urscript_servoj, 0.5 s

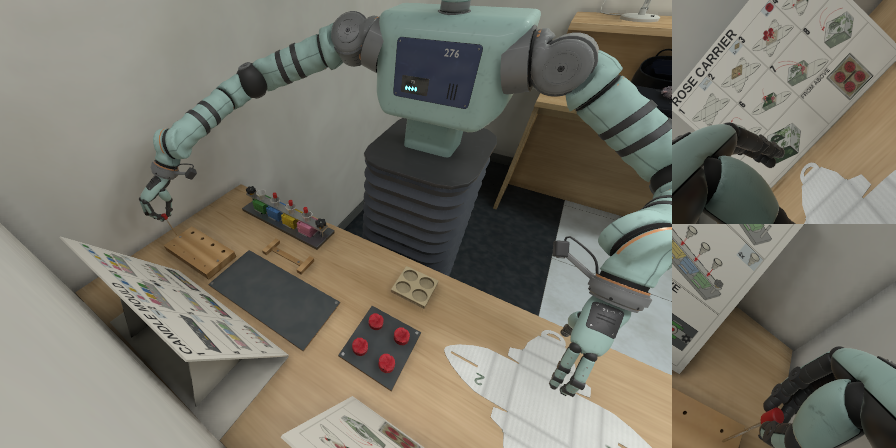R joints 39 64 -46 60 75 -46 37, 559 -529 933, 1 -1 -100, 96 -28 1, 6, tips 13 29 104, 20 48 105, 5 47 104. L joints 8 61 -8 108 68 -75 46, 450 400 982, 0 0 -100, -100 0 0, 81, tips 13 10 103, 18 -89 104, 3 -89 105. Torso joints 360. Base. Camera 813 236 1467, -60 -43 -67, -56 83 -3
servoj([0.6869, 1.1227, -0.7968, 1.0556, 1.3076, -0.7983, 0.6373]) # right
rq_move(237) # right
set_thumb([0.013, 0.029, 0.104]) # right
set_index([0.020, 0.048, 0.105]) # right
set_middle([0.005, 0.047, 0.104]) # right
servoj([0.1463, 1.0578, -0.1440, 1.8899, 1.1901, -1.3155, 0.8060]) # left
rq_move(0) # left
set_thumb([0.013, 0.010, 0.103]) # left
set_index([0.018, -0.089, 0.104]) # left
set_middle([0.003, -0.089, 0.105]) # left
set_torso([0.360])
set_base([0.000, 0.000, 0.0000])

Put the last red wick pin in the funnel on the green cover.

servoj([0.3108, 1.4960, -0.7111, 1.7312, 1.0735, -0.7086, 1.0339]) # right
rq_move(255) # right
set_thumb([0.014, 0.038, 0.102]) # right
set_index([0.018, 0.042, 0.103]) # right
set_middle([0.005, 0.044, 0.103]) # right
servoj([0.1496, 1.0552, -0.1469, 1.8849, 1.1886, -1.3153, 0.8038]) # left
set_base([0.000, 0.000, 0.0001])
